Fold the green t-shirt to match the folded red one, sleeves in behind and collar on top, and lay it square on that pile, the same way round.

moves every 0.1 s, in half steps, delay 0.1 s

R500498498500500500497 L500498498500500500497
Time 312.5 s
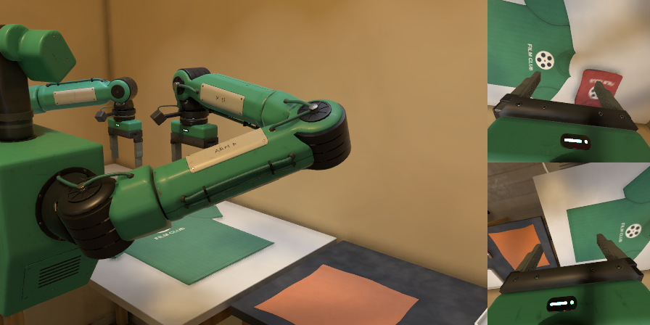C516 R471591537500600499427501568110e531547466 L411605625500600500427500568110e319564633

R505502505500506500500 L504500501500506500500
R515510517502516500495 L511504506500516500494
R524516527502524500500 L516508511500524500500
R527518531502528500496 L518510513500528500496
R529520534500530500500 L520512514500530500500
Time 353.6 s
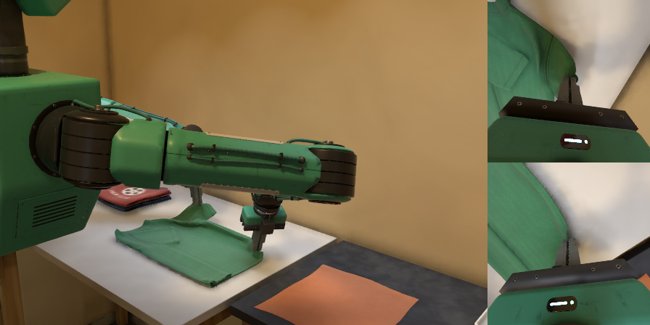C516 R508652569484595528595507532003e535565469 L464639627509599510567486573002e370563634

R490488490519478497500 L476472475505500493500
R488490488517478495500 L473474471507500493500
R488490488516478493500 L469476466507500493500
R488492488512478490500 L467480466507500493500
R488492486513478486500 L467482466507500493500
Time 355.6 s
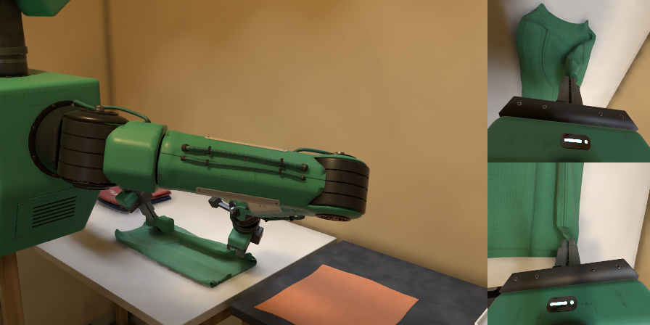C516 R497650558493585551535454582003e536566452 L435640594533587536559451565002e351567636

R495504495504486487500 L488524488507500495500
R494506497504486489500 L490524490505502495500
R496506497504486489500 L492522490505502495500
R496504497504488489500 L491520492505500495500e502512498
R496504497504488489500 L493520495505500495500
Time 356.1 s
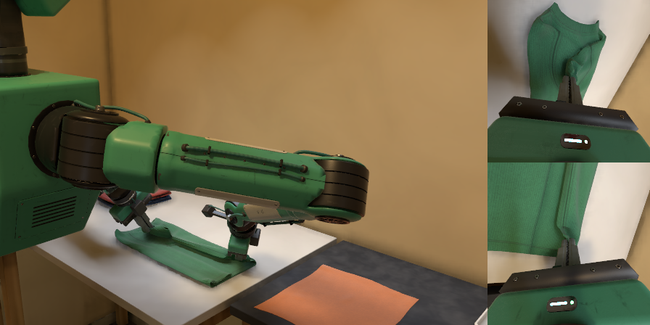C516 R497652557496584554518448583003e536567451 L432646592537584540557446562002e351573635

R498504500504490491500 L496518497505500497500
R498504500504492491500 L498516498503500496500
R498502500501494494500 L498508498
hold
L498498500
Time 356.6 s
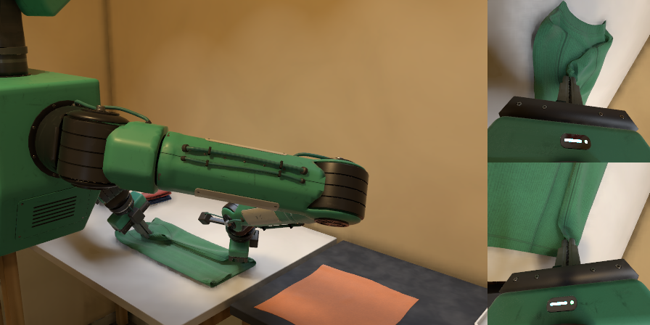C516 R496653557497583556508445583003e536568451 L432650591539582542555443560002e352576634

hold
L500498500502500500500
L504498503
R498498500500500500521 L505498507500500500524
R498496500 L503498507
R498494498 L500494502
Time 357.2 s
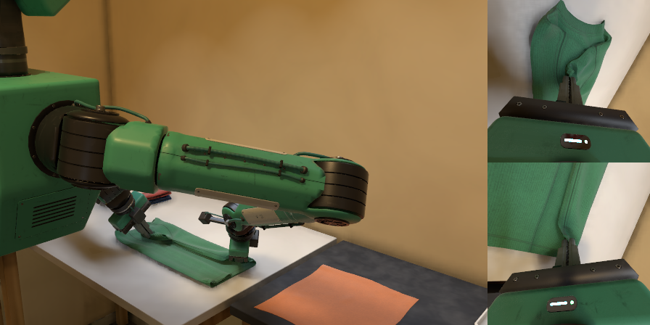C516 R496653557497583555508445583009e536568451 L432650592539582542556443560005e352576634

R500484490 L495486493
R499474482500500500504 L488474486500500500504
R498468477494500499500 L483468481495500503500
R498466477488500500504e506458503 L483466483490500508504
R499458484480500498500e507448518 L488460488485498516500
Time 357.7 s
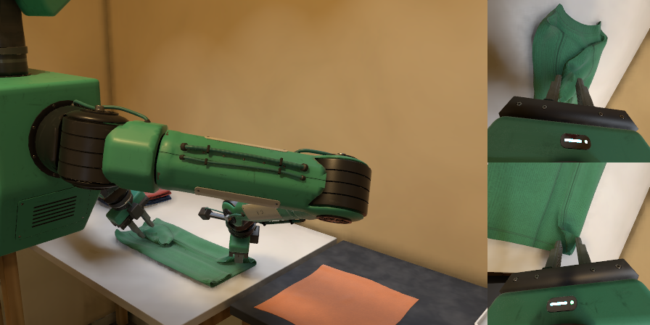C516 R497649554497584554508446584028e536565448 L431646590538583541556444561030e351574635

R500456488474500497500e505450531 L492456490480498519500
R497472491482500499500e501470527 L495470493486500512500
R497488495 L496488497
hold
hold
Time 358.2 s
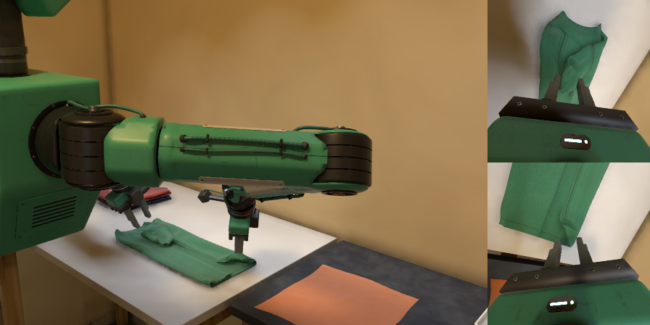C516 R497641552498591542508459591032e537555452 L429638588529590531561457567034e351567636

R495496493496496497500 L506494499499504504500
R490494486492492497500 L513490498499508506500
R487492483493488495500 L519486497499510508500
R487494481493488495503 L519486495498510510500
R487494481493488495500 L523484494496512509500
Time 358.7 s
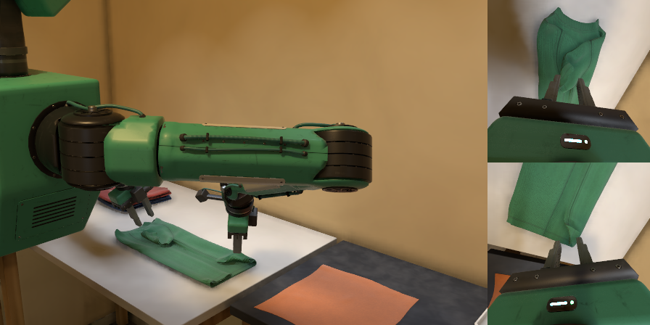C516 R495640550498592538503462592032e537554453 L431637588527592529566460564034e353565636

R485494481491486494500 L523486494496514509503
R483492481491486494500 L526486492498514510500
R485492481491486494500 L528486493498516510500e537476496
R485494481491484494500 L530488491496518509500
R483496481491484494500 L534488490496518509500
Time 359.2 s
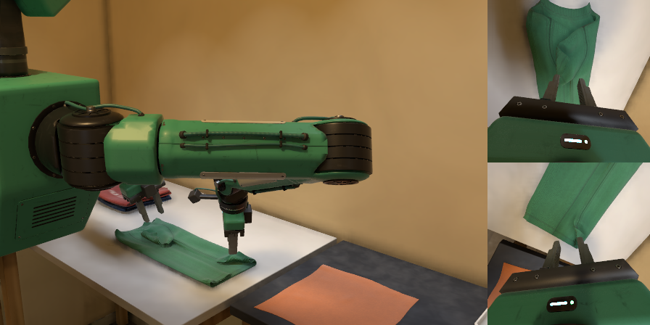C516 R492639545499595531490469594035e537551454 L438633586522595524576468556037e361560636

R483496481489484494500 L537490488498520510500
R485496481489484494503 L539492489498522510500
R485498483491482496500e499484518 L541494487496524509500
R483500483491480496500 L543498485496524511503
R482498485491478494500 L548500484498528512500
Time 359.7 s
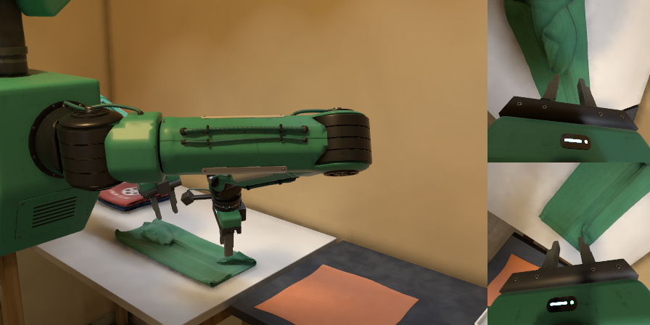C516 R488638540499597522474478594038e537548457 L448631584517597518588477541037e371557634

R481500482489478494500 L552500483498530510500
R480502484489478496500 L558500480496532509500
R480502486489478496503 L561502478496534509500
R482502489491478496500 L563504477496536509500
R482504489491478496500 L561502476498536510500
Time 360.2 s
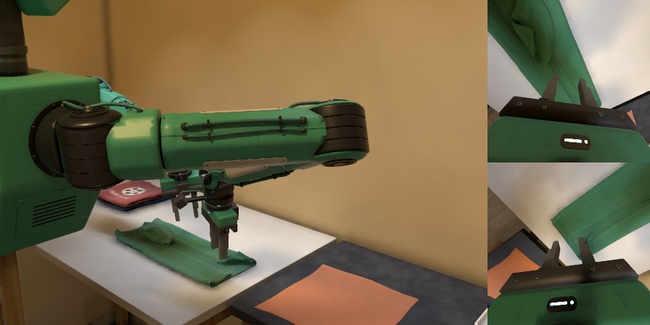C516 R484639536499599513455488588040e537545463 L463632579510599511598488515040e386556629

R482504489490478498500 L561502474497536508500
R484504489490480498500 L559504474497536508500e557504465
R485504491492482499500 L555506475497534506500e555502465
R487506494494484499500e496494522 L551506475497532506500
R489506496496486499500e497498518 L545506475497530504500
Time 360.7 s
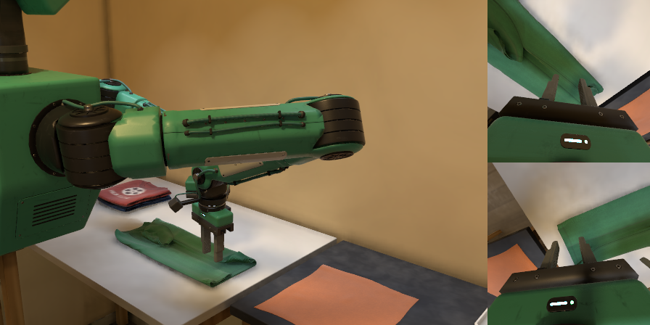C516 R480640534500600505439496579041e536544469 L479634572505600506599496483040e401556620

R492502499496488499500e497498516 L538504478497528504500
R492506497496492499500 L532508479497526504500
R494506499498492500500 L532508479498526502500
R494508499498492500500 L528512479498524502500
R496506499498494500500 L526512482500522502500
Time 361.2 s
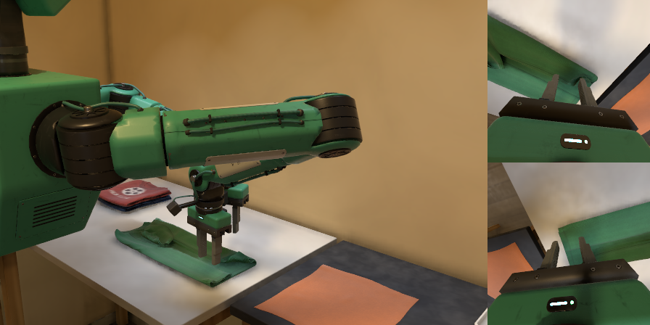C516 R479642533500600502431499572041e535544472 L490636566502600502591499459040e411559613

R496506499498494500500 L523514484500520502500
R496506499 L521514483498518502500
R496508499500496498500 L519514485498518500500
R496508499500496498500 L517514485500516500500
R494506499500496500500 L515514486500514500500
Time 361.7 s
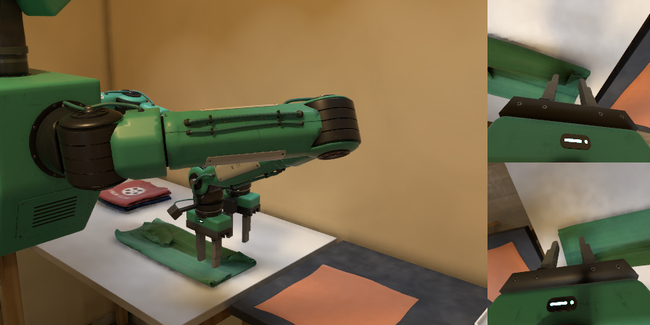C516 R478644533500600500428500569041e535545474 L496640562500600501582500443040e417563606

R496506501 L512514488498514500500
R496506501 L512514490498514500500
R496506499 L510512490500512500500
hold
R498500500 L500500498
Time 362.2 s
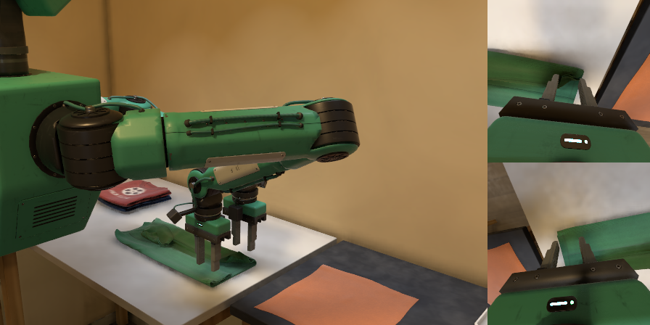C516 R478646533500600500426500568041e535546474 L500644559500600500574500433040e421566602

hold
hold
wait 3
R498498502
hold
hold
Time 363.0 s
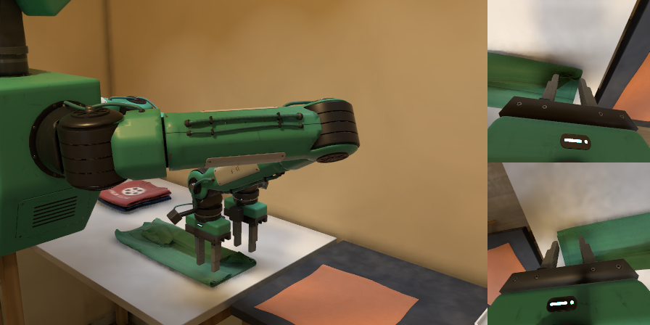C516 R478647533500600500426500568041e535547475 L501644558500600500574500432040e421566601

hold
R496502499 L498502500
R496508499 L498508500
R496516501 L498516500
R495522503 L496520499
R495526503 L496524501
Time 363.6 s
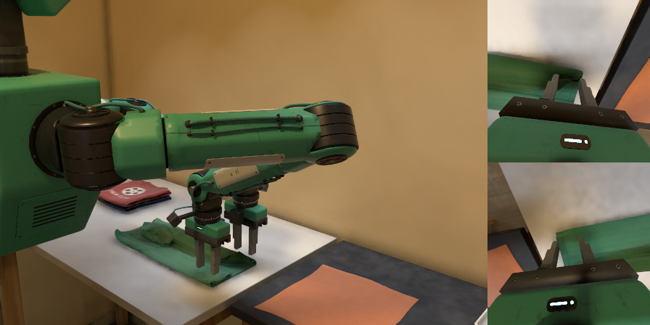C516 R477649534500600500426500568041e535548475 L501647559500600500574500432040e421567601

R496526501 L498526502
R496526501 L498526502
R496524501 L498524500e506510491
R496518501 L498518500
R496512501e496506511 L498510500
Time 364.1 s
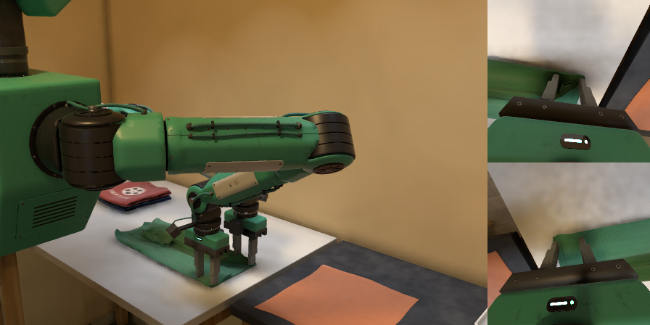C516 R477656534500600500426500568041e534553478 L501654559500600500574500432040e421571599

hold
L498504502
hold
L498504502
R498508500500500502495 L498504502500500500496
R496508501 L496504501
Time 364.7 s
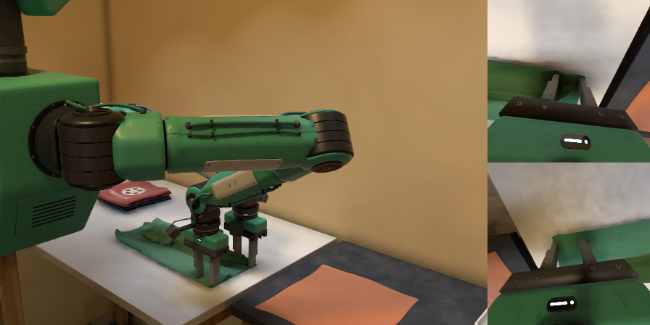C516 R477656534501600500426500568041e534553479 L501654559500600500574500432040e422571599

R496508501500500502490 L495504503500500500495
R496508501502500500496 L495504505
R496508501502500500497 L495504505500500500495
R494508501 L493504505
R493508503500500502495 L493504503500500500495
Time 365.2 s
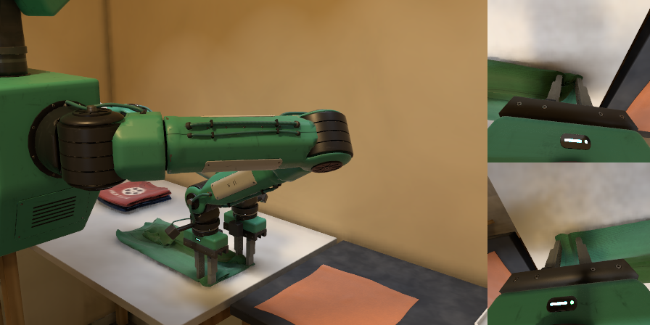C516 R476656534501600500426500568028e534553480 L501654559500600500574500432027e421571599

L493504505
R495508503500500502494 L495504503500500500495
R493508503 L495504503
R493508503500500502495 L495504503500500500495
L493504503
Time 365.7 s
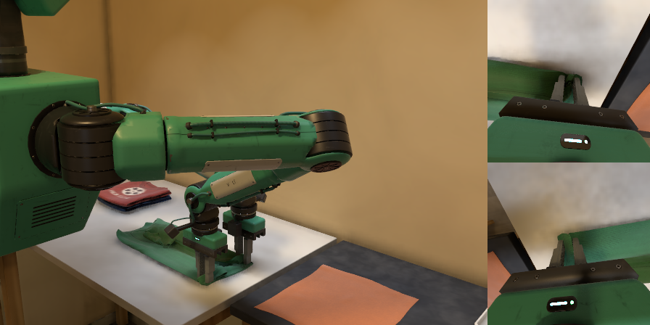C516 R476656535500600500426500568018e534553480 L500654559500600500574500432018e421571600

R496508501500500500495 L493504503500500500496
R493508503 L493504505
R493508503500500502497 L495504505500500500496
L495504505
R494508501
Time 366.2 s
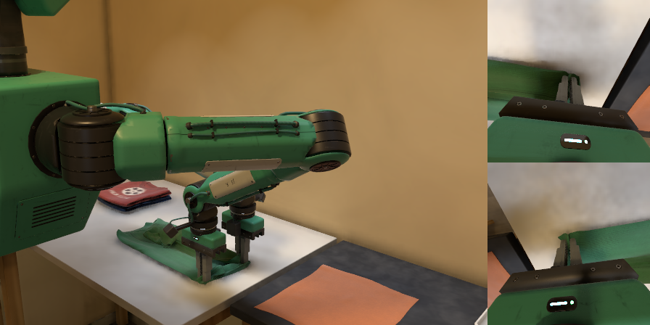C516 R475656536501600500426501567007e533553482 L499654560500600500574500432005e420571601

L493504505
R493508503
L495504505500500502490
hold
hold
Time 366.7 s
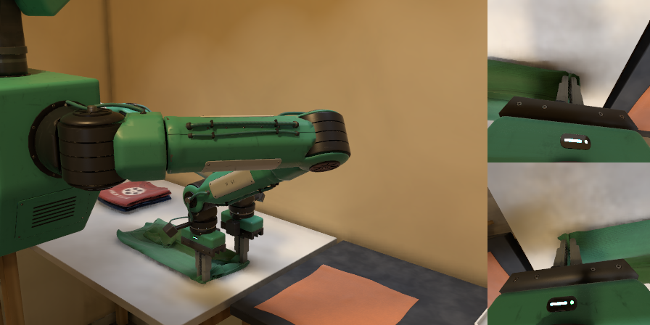C516 R475656536500600500426500567007e533553482 L499654560500600500573500432004e420571601

R496498499500500500500 L495494503
R496490499 L495486503500500498500
R496482499 L497478504498500498500
R494474499498500498500 L496474501
R494470501 L494470499498500498500
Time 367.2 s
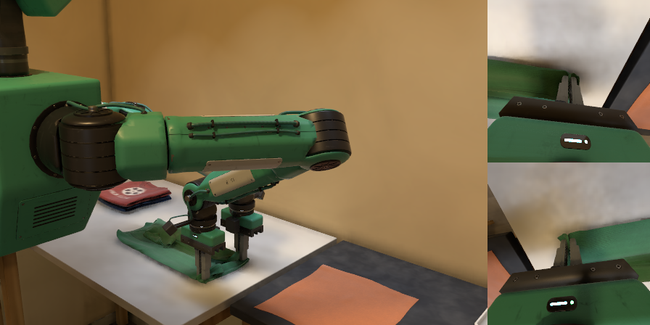C516 R475655536500600500426500567007e533552482 L499652561500600500573499432004e419570603

R493470503 L494470501
R493470505498500498500 L493470505498498498500
R491470505 L493470507498498498500
R488470508496500497500 L490468508496500497500
R488470508 L488468508
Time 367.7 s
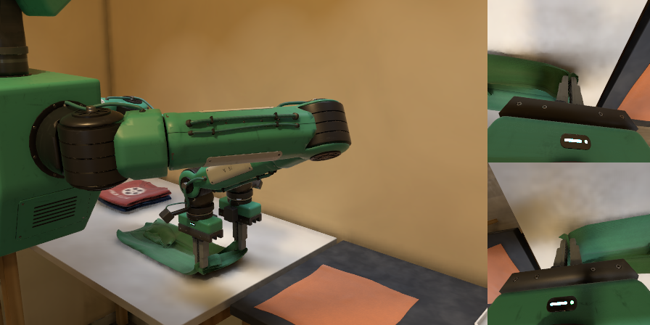C516 R473647537502600499426503568007e533548483 L498645562502600499574497433004e417566606

R486466510498500498500e493476517 L486466510498500498500
R484464509498500498500 L486464510498500498500
R482466511496500497500 L483464513496500497500e484480520
R481466515496498497500 L481466515496500497500
R479466517496498497500 L479466517496500497500
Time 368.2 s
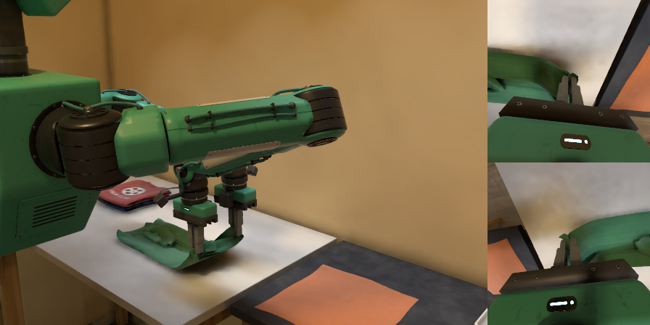C516 R470639540504600496427506568007e531542487 L495636564504600496573494432004e412561611

R476466518497500495500 L476466518496500497500
R474468520 L474466522498500498500
R471468523498500498500 L471466523499500496500
R471470523496500497500 L471470523496500497500
R469470527 L469472525496500497500
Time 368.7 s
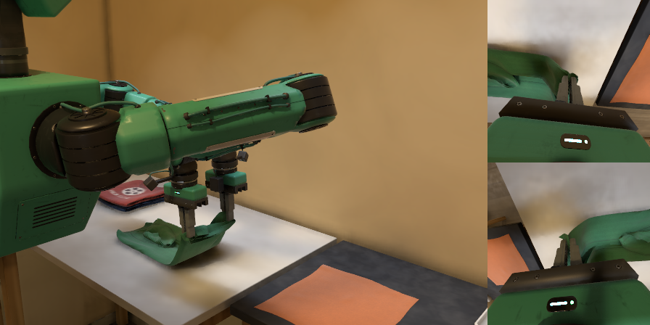C516 R465630545507600494426509567007e527537495 L489628570507600494573491432004e405557618

R466472529496500497500e474482544 L466472529496500497500
R465474528497500495500 L464472530497500495500
R462478530 L464476530
R462480532498500498500 L462480532496498497500e453490526
R461482534496500497500 L462484532496498497500
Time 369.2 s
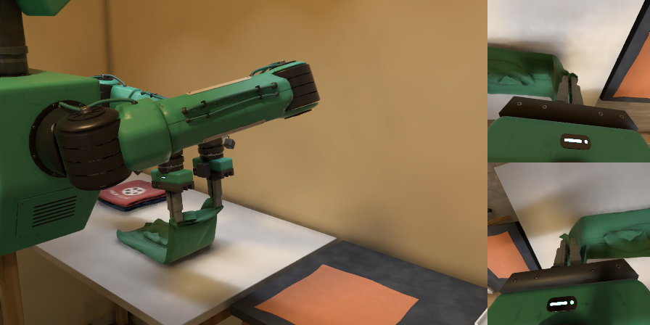C516 R456624553510599491427513567007e520533507 L480621578510599491573487433004e393554625

R460486533497500495500 L460486533496500497500
R458490533 L460490533496500497500
R460492533498500498500 L459492535496500497500
R460496533496500497500 L460494533498500498500
R460498533496500497500 L460498533498500498500
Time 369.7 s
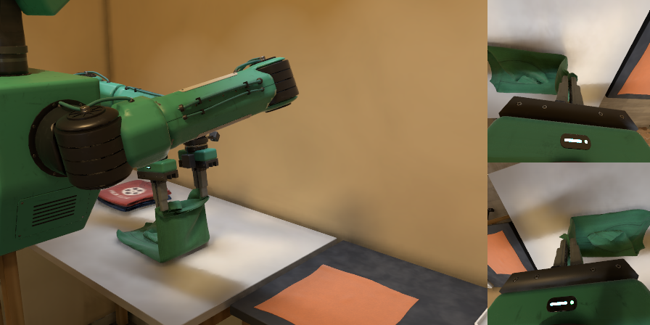C516 R446620562512599489427517567006e511532519 L470618587512599488573483433004e379553632

R460502533499500496500 L460502533497500495500e444502517
R461506534499500496500 L461504534
R462508532496500497500e454508541 L461506534496500497500
R464510532496500497500 L464510532496500497500
R464514530 L465514528496500497500
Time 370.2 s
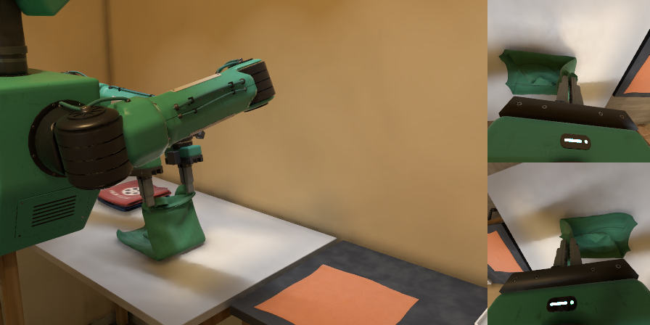C516 R436621571515598486428521566006e499534530 L460619596515598486572479434004e365553636

R465516528498500498500 L466516529498500498500
R469518527498500498500 L469518527499500496500
R469520525499498496500 L469520525497500495500
R472524521499498496500 L471522523
R474524520498500498500 L474522522498500498500
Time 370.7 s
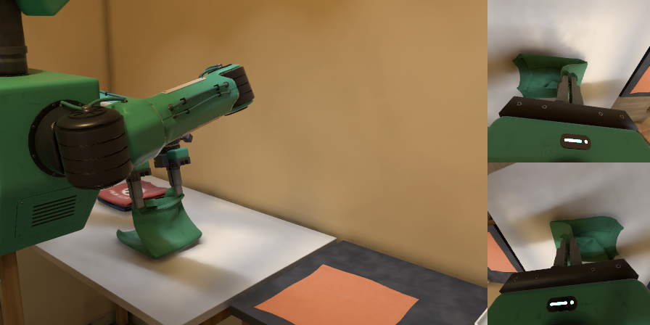C516 R427626580518597483428525565006e488538539 L451624604518597483571475434004e352557637

R478524519498502498500 L476526518498500498500
R481526517498500498500 L479526517496500497500
R481526517498500498500 L481526515496500497500
R481526513498500498500 L481526513e476508500
R484528511498500498500 L484526511498500498500e482510499
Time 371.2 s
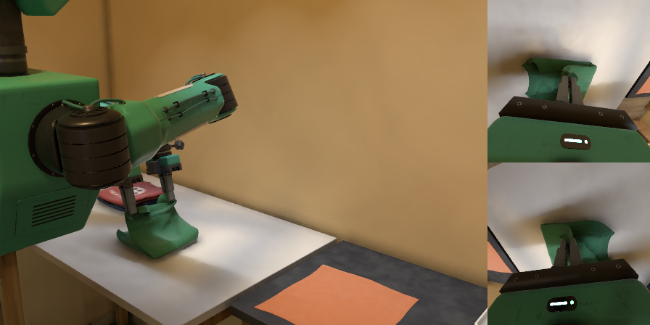C516 R421633585520596481429528565006e479544544 L445631610520596481571472435004e344561637

R488528510498500498500 L486526512499500496500e486512498
R488526508498500498500 L488526508
R491524506498500498500e481534507 L491526506498500498500e494508499
R491526505e487544506 L493526505498500498500e490514498
R495526503498500498500e489542502 L493524505498498498500
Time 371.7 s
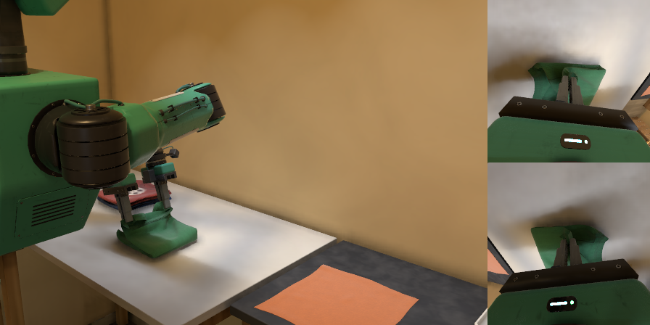C516 R417641588523595479430531564006e473551547 L442638613522595479570469435004e340563637

R495524503e489542502 L493524503498500498500
R496522501498500498500e490540500 L494522501498500498500
R496520499e492538501 L496522499
R498518500500500498500e492532501 L500518500498500498500
R498520498 L498520498
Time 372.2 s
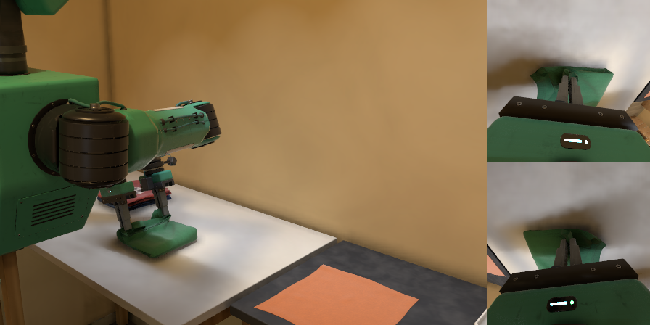C516 R416647590524594477430533564006e471561547 L441644615524594478570467436004e338566636

R500516498498500498500 L500514498
R500510498
hold
hold
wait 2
R501498496
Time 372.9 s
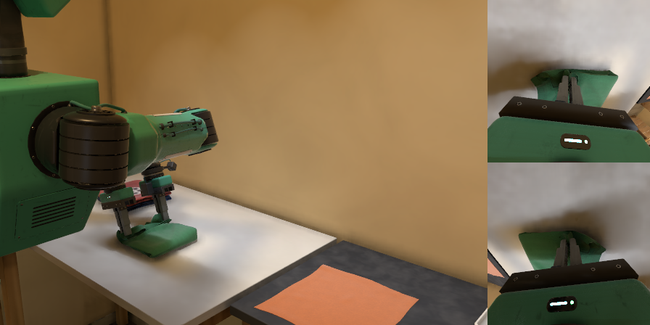C516 R416651590525594477431534563006e469564547 L440648615525594477569466436004e338568636

R503498496 L501500496
R503498496
hold
L500498498
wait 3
R503498494 L505498493
L508498489
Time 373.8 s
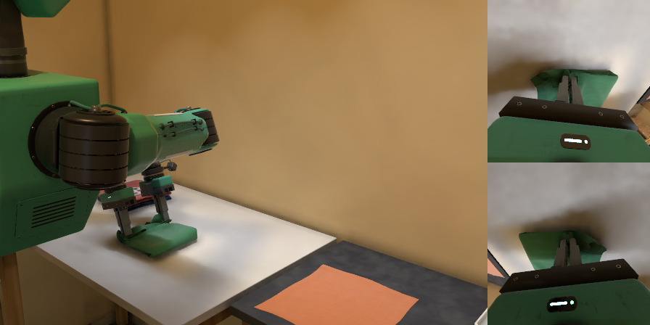C516 R416651589525594477431534563006e470564547 L441648614525594477569466436004e338569636

R505498493 L510498488
R503498492500500500518 L510498488500500500520
R503498494
hold
hold
